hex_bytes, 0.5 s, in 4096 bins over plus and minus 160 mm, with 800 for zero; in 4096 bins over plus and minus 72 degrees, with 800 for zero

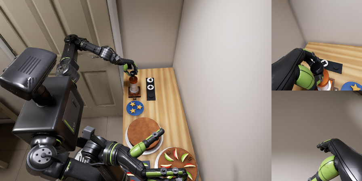R 65 420 138, 93 -17 33, 30 -20 -93, 96, tips 15 -12 123, 21 106 124, 4 106 125, -13 107 122, -28 104 102. L -60 792 765, 28 91 -32, -78 2 -62, 18, tips 18 -33 122, 26 -69 125, 5 -62 122, -10 -43 56, -22 -42 51. Base. Camera 992, -4 78 62, 100 5 0

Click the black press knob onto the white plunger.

8027FF7FE8008008000008008008008008008008008008008008008008008008007D77FF858800800800FDB7E189F88E80E7C98327FE7D1836800800800800800800800800800
